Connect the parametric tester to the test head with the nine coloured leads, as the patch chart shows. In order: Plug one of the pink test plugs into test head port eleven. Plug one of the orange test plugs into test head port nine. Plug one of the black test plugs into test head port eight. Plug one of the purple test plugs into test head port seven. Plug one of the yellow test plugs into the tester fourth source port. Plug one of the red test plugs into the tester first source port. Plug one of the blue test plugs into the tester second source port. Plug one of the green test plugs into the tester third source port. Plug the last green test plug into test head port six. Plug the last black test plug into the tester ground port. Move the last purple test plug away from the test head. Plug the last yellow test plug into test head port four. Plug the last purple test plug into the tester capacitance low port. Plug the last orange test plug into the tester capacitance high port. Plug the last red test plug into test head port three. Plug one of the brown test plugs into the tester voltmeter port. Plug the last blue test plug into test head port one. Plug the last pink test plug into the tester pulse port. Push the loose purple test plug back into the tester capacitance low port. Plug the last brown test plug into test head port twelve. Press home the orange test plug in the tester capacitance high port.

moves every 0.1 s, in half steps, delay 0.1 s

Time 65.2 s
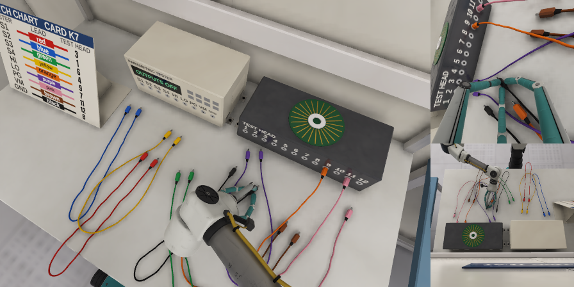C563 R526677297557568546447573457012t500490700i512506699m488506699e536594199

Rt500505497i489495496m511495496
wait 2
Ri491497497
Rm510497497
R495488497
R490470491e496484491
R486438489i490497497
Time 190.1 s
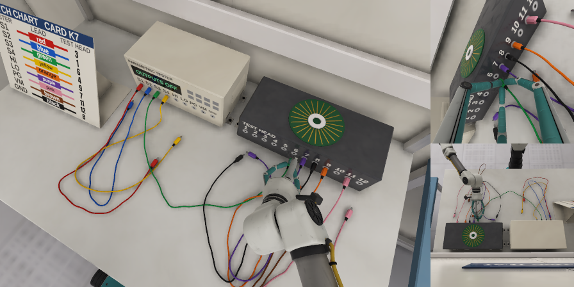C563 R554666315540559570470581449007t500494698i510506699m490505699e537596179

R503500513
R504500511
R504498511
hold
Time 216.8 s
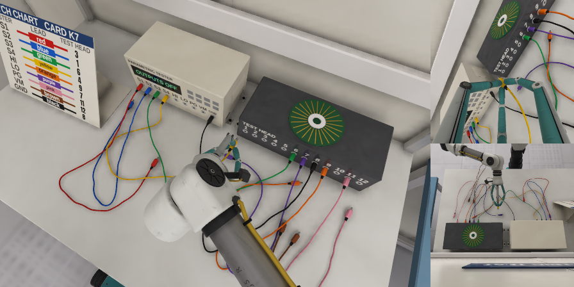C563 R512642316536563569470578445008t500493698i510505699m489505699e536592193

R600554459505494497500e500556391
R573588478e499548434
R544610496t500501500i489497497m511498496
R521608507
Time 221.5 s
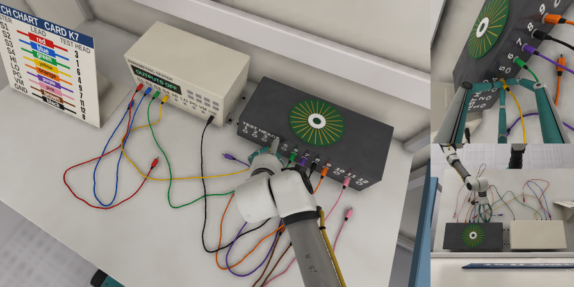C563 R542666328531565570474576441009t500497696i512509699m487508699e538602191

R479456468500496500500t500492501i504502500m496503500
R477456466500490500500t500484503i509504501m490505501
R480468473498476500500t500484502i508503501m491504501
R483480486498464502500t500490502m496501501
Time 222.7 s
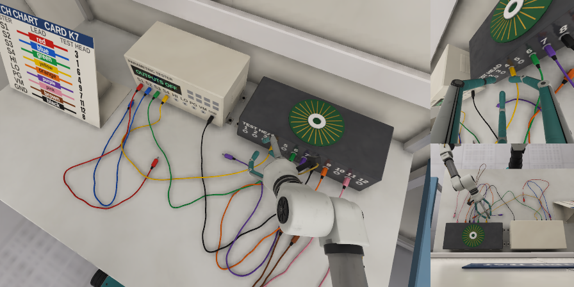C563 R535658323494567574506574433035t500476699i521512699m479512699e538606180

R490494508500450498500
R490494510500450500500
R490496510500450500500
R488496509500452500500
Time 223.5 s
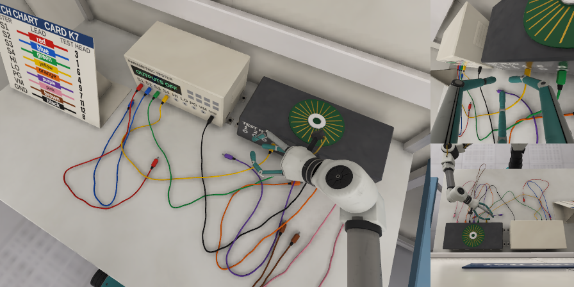C563 R530658326456567560540574446035t500476699i521512699m479512699e538612196

R487496511500450498500
R483500511498452498500
R469518509498458500500
R454538506498466500500
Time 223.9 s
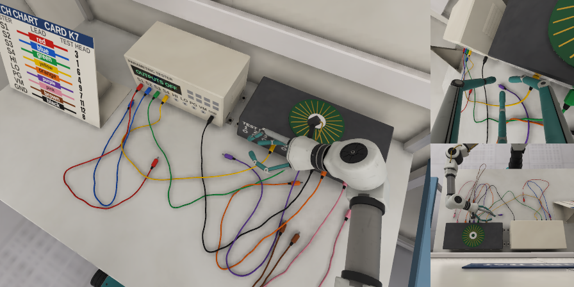C563 R527658327442567545553574459035t500476699i521512699m479512699e535613210

R449548500498478500500
R453546497500488500500
R468530497
hold
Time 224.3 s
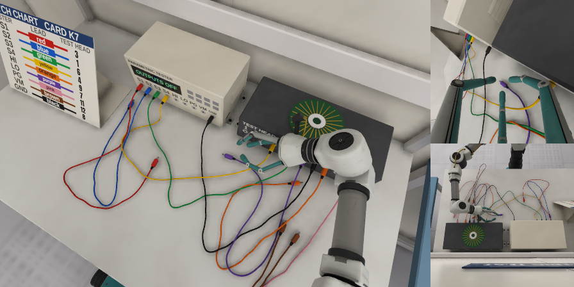C563 R520665327436568535559574467035t500476699i521512699m479512699e533616217

hold
hold
hold
hold
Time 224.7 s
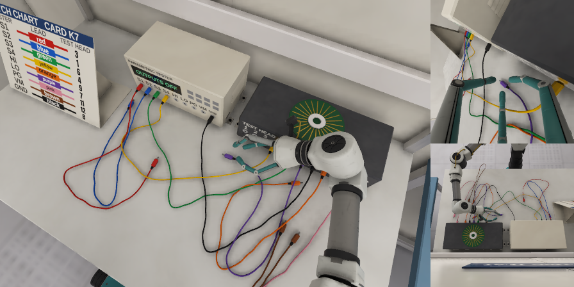C563 R518667327435568535559574468035t500476699i521512699m479512699e533617216

R480510497500494498500t500504500i496497500m504497500
R464522496498488498500
R458534496498484498500t500504500
R466538498t500504499i495497498m505497498
R478538497500492500500t500501500i499500500m501500500
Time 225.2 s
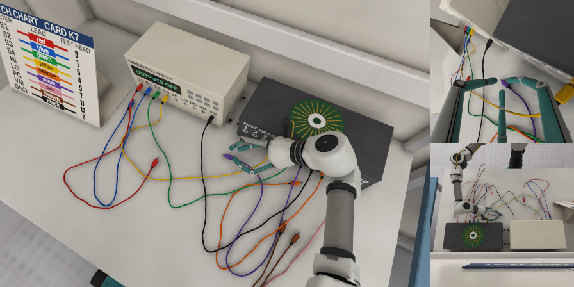C563 R514670326434568532561573470026t500480699i517510699m483509699e533618218

R488534497
R492524498m498501501
Rt500501500i499499500m501499500
R496504499t500504500i496498500m504498500
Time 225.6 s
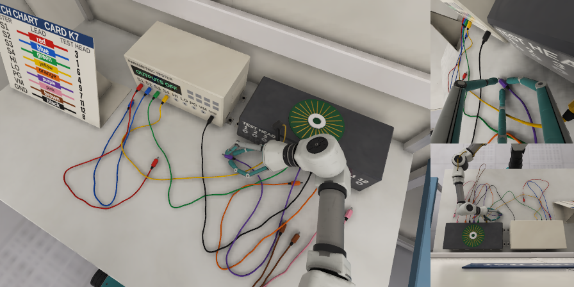C563 R512676326433568529562573472024t500482699i516509699m484509699e532621219

R496502499
R496502499t500504500i497498500m504498500
R496502499t500504500i497498500m504498500
Rt500504500i500501500m500501500
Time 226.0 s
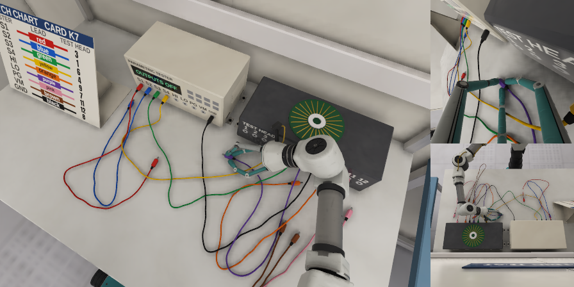C563 R512677326433568529562573472015t500486699i512506699m488506699e532621219

Rt500504500
Rt500501500i497500500m503500500
Rt500504498i492497498m509496498
R498500498t500506497i488495496m512494496
Rt500507498m512495496
hold
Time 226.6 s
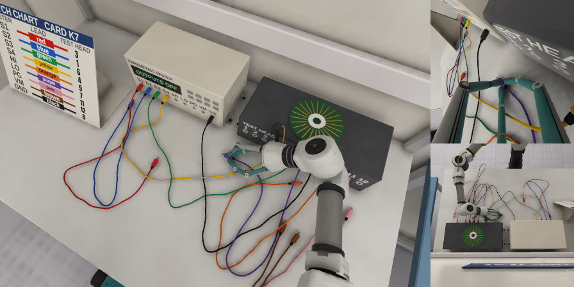C563 R512678326433568529562573472008t500491698i511504699m490504699e532622219

hold
R495476495
R492450492e506474493
R492412490t500505498
R490384490
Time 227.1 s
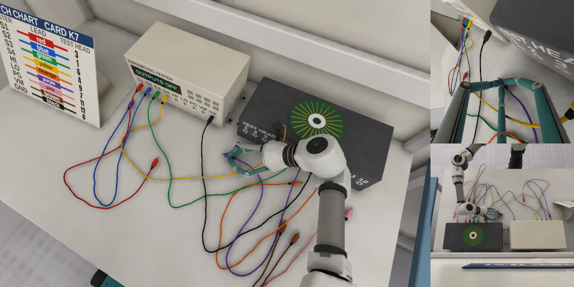C563 R512674325433568529562573472007t500493698i511504699m490504699e532620218

R485366493500506500500
R477366495500512500500i489496497
R463392502502526500500
R451430507502536500500
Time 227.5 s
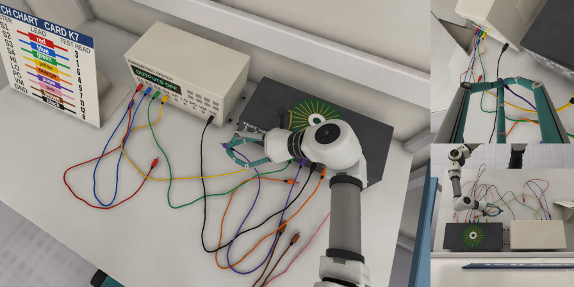C563 R510654325434568532561573470005t500496697i511503699m490503699e534612215

R442464513502544500500i488497496
R437482516503548503500e512488437
R435490516503550503500m512496496
R435494516504550501500
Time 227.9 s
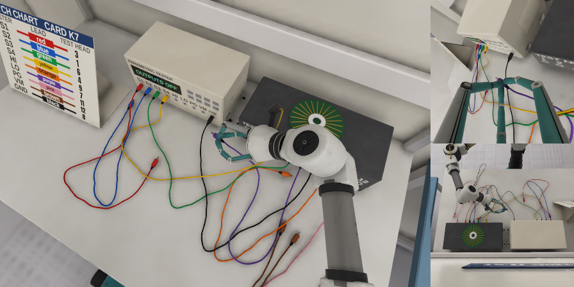C563 R502648328444568548552573457004t500496697i511503699m490503699e536608205

R434496518504550501500i488498496
R434496520504550501500
R434496520503550503500
R432496517503550503500i487498496
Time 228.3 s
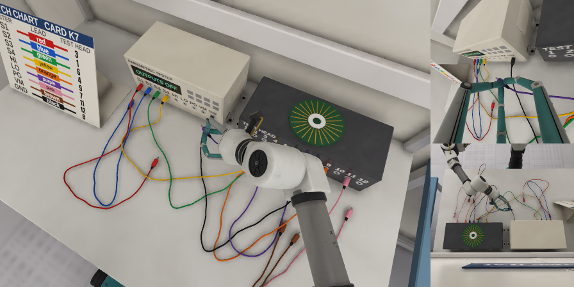C563 R493648332460567562538574445004t500496697i511503699m490503699e537604199

R432496519504550501500
R432498519504550501500
R432496521504550501500i487499496
R432498521503550503500
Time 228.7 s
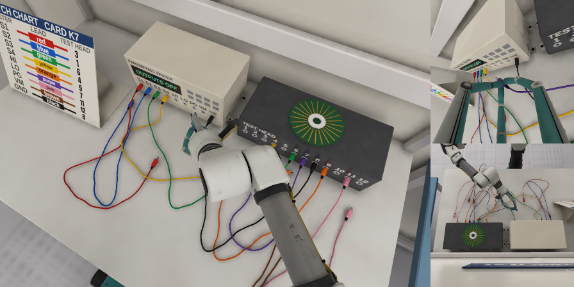C563 R484648336478565573521576438004t500496697i511503699m490502699e536595201

R433496522504552501500e461426581
R435496524504552501500m511497496e453438596
R436494526504552501500e447448605
R436494526504552501500m511496496e440456611
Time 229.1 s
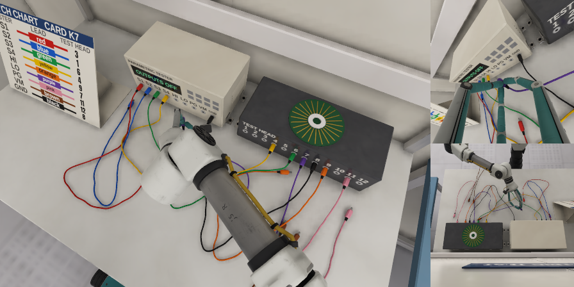C563 R474648340498564577503577436004t500496697i511503699m490503699e530583214

R435494526504552501500
R435498526504552501500
R436512528504552501500
R442534530504548501500i486500496
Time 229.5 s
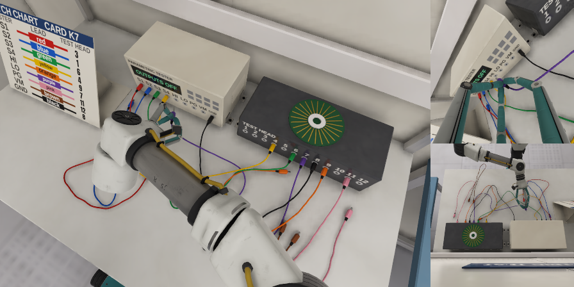C563 R466648344520563575485578439004t500496697i511503699m490502699e519577233

R458568529504536501500e427526604
R480594526502522500500
R496594519
R501578513m512497496
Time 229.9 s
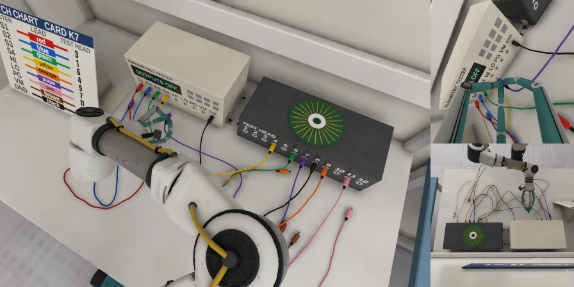C563 R461659349533562571473578444004t500496697i511503699m490502699e506579251

R501548506
hold
hold
R498500500500500498500
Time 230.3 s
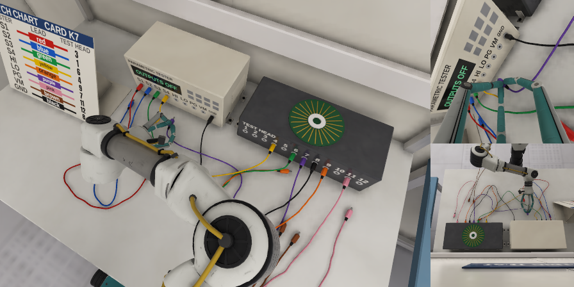C563 R462667350534562571473579444004t500496697i511504699m490502699e505585254

hold
Rm512498496
hold
Ri486498495
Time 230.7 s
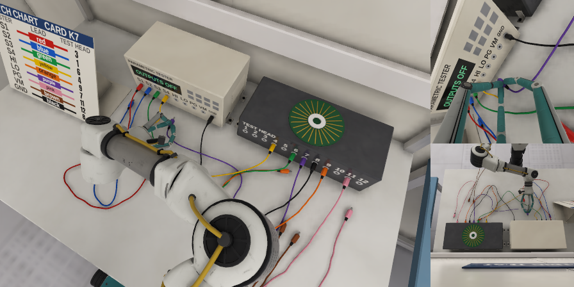C563 R462667350534562571473579444004t500496697i511504699m490502699e505586255

hold
hold
hold
hold
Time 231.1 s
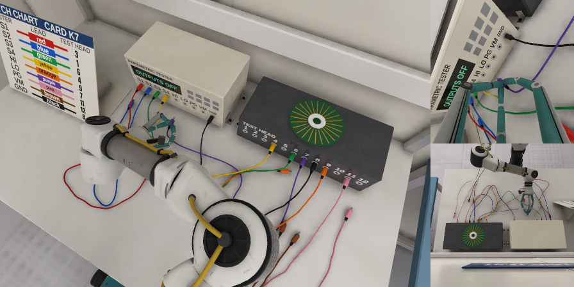C563 R462667350534562571473579444004t500496697i510503699m489502699e505586255

hold
Rt500500501
R498498498
R510496494495502503500
R527496492490504506500
R549502491484508509500e530498470
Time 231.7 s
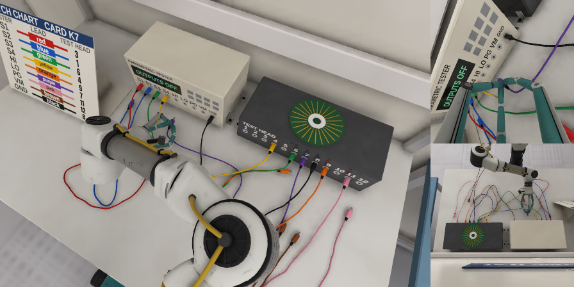C563 R462667350534562571473578444004t500496697i510503699m489502699e505586254

R564512490479508510500e535502465
R557526493482508508500
R536540494487504505500
R515542495
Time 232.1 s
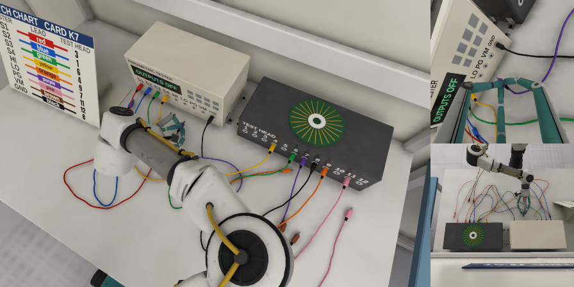C563 R471669348534570563467571438004t500496697i510504699m489502699e510585250

R504536499m512499496
R498522498i487498496
hold
Rt500500499
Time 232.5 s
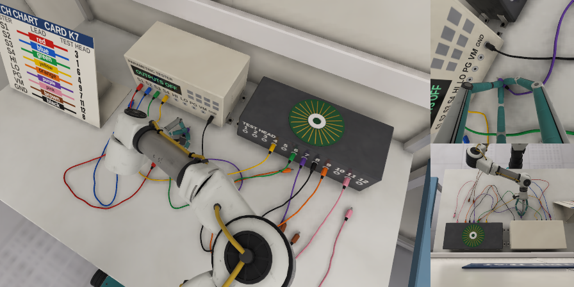C563 R473676348534572560466569436004t500496697i510504699m489502699e511589250

hold
R498498500
Rt500501500i489496496m512497496
hold
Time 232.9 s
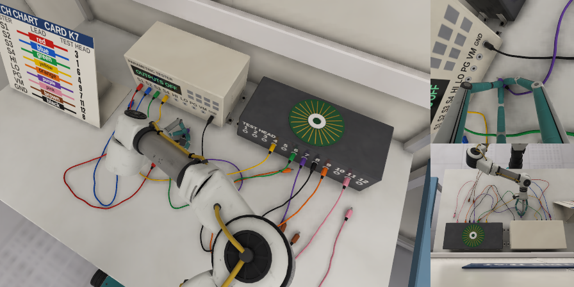C563 R473676347534572560466569436005t500496697i510504699m489502699e511589250

hold
R498496500t500497500i493499497m508499497
R496494499t500494502i496501499m504502499
R496488499t500486502i504506500m495507500
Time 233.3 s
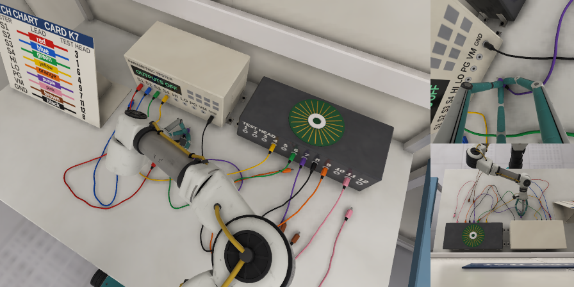C563 R473676347534572560466569436005t500496697i511503699m489502699e511589250

R496480499t500492502i501504501m498505501
R495460497t500491501i506506501m494506500
R494438490t500492500i508505500m492505500e504466482
R494414472502500500500t500492500i507504500m493504500
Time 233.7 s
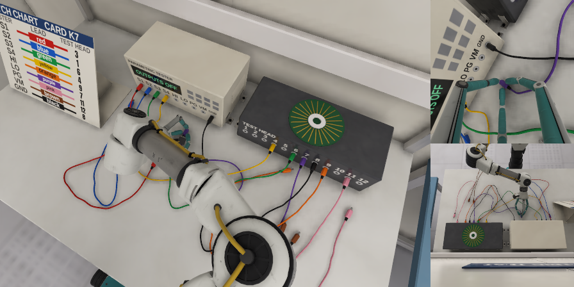C563 R473674347534572560466569436019t500484699i514508700m486508700e511588249

R497406450504498499500
R504440439507494497500
R511492441509492496500
R512532468507492497500
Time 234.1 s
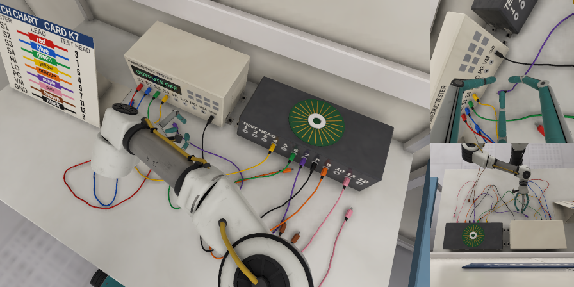C563 R473661342533571562467571437035t500476699i520512699m479512700e514581243

R504544499e511522498
R499532512502498498500e500520510
R495518511e498510510
hold
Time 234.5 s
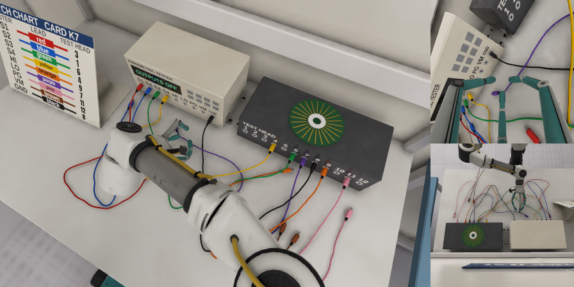C563 R474666339532569566470573438035t500476699i520512699m479512700e517583240

hold
hold
hold
R494478492
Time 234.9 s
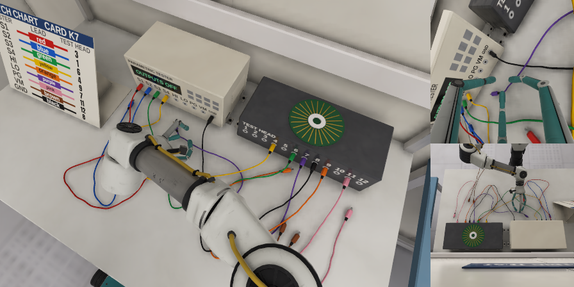C563 R474667340532568566470573439035t500476699i520512699m479512700e516584241

R491458488500496500500
R493444486500484500500
R498446489500470500500
R507462495500460500500e545494422
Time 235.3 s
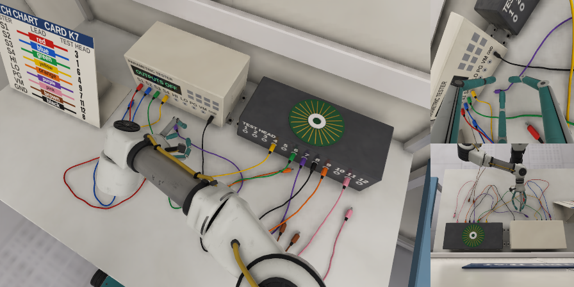C563 R473661338529568567473573437035t500476699i520512699m479512700e518582238

R513478505500454500500
R516490510500452500500
R517498514500452500500
R519498517500452500500
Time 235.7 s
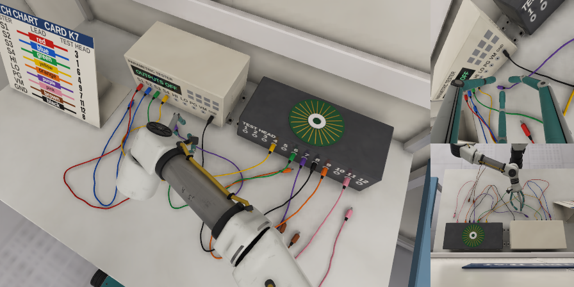C563 R475658339512569572489573432035t500476699i520512699m479512700e524581227

R517496516502450500500
R517496516502450500500e527532453
R519496517502450500500e523538462
R518496519502450500500
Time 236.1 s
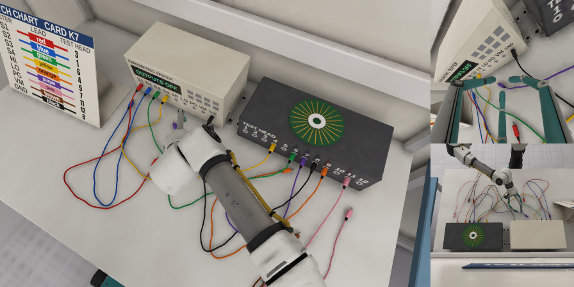C563 R476658342492569572508572431035t500476699i520512699m479512700e529586218

R515498522502452500500
R502516527504456501500
R484538533504464501500
R470548530504476501500
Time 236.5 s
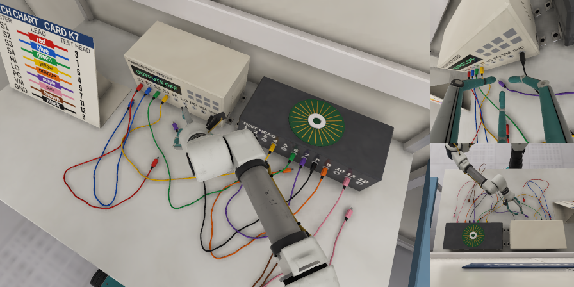C563 R477659345474569567525572436035t500476699i520512699m479512700e532594216

R466546525
R472530514
hold
hold
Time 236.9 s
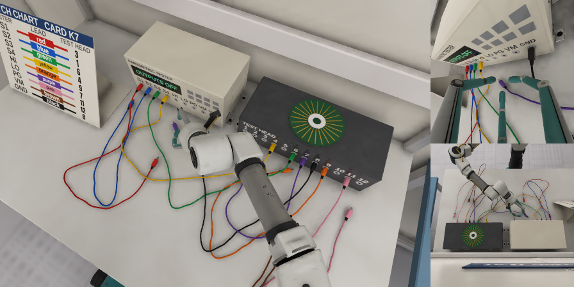C563 R473666349468568566529573439035t500476699i520512699m479512700e531601221

hold
hold
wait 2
R485506505500504498500t500504500i496497500m504497500
R471514512498508498500e485480529
